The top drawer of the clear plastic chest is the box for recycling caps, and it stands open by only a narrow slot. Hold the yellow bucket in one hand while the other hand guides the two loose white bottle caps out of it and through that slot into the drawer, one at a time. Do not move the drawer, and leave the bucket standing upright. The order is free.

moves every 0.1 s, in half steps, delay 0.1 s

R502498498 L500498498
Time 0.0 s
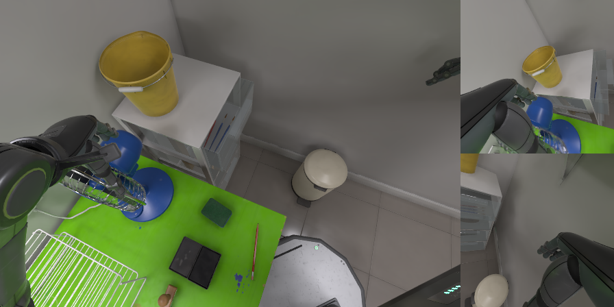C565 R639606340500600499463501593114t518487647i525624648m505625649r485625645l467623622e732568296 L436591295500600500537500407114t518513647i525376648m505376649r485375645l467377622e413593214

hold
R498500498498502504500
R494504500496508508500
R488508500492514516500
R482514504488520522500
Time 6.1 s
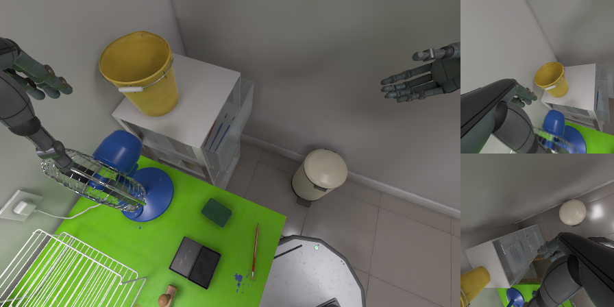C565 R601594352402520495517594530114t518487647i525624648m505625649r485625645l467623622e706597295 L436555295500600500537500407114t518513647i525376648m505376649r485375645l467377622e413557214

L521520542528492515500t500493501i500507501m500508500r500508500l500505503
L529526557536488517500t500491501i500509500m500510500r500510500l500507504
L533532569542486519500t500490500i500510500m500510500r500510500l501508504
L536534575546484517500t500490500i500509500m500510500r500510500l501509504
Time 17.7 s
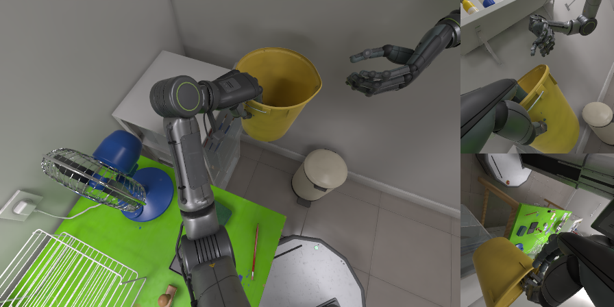C565 R572592352408526529483542411036t518529648i525582649m505583649r485583645l467586630e667611309 L509613339523595521421531446000t522454648i528438650m505440648r485439645l469432630e483617250

R476494506446530495500 L517524472498526496500
R476494506446530493500 L510526476496520498500t493467484i500521491l501500500
R476494504446528491500 L504528480494514500500
R476494506446528491500 L502528484492510500500i501520491l498498500
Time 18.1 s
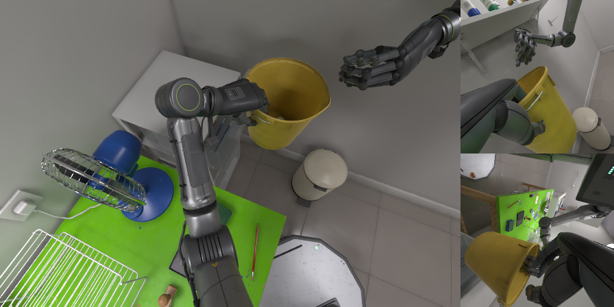C565 R569592354415539535467512406036t518529648i525582649m505583649r485583645l467586630e663612310 L513617334528595516413532461000t518453647i522437649m505439648r485440644l470433629e484618250

R476496506446528489500 L500528486492506500500
R478496506446528487500 L498526488492504500500
R478498504446528485500 L496522490492502502500i495521490r502508496l500501500
R478498504446526483500 L496516494494500502500
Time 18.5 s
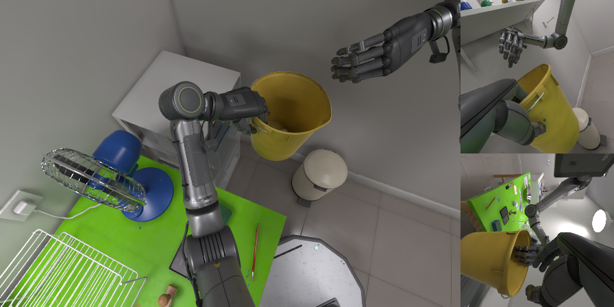C565 R565592356425558533450482415036t518529648i525582649m505583649r485583645l467586630e658612311 L513623331528596509411529465000t519454648i529438649m505439648r485439645l469430629e485619249

R480500504446524481500 L498508496496500500500
R480500504448522479500
R482502502449522475500
R482502502449522473500 L500496498502500498500
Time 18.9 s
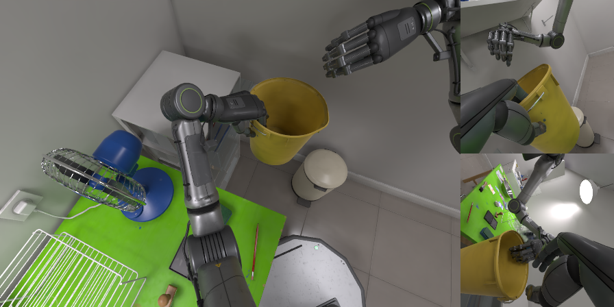C565 R562593356435572523437466430036t518529648i525582649m505583649r485583645l467586630e652610314 L513626331527596505411527464000t519454648i528438649m505439648r486438645l469430630e486619249

R484502500451522469500 L500494498r500508496l501502499
R484504498453520465500
R486504498457518463500 L500494496502500498500
R488504498459516465500 L500496496i495522489r501509496l501500500
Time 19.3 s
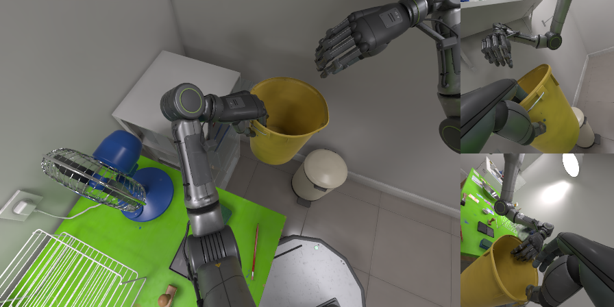C565 R560595356451587506423459451036t518529648i525582649m505583649r485583645l467586630e644608318 L513626331527596505411527464000t519454648i528438649m505439648r485439645l470430629e486619249

R490504498465514469500
R494502498473510475500 Lt494466484i496522490r502509495l498498500
R496500498484506484500 Li499521491r502509495
hold
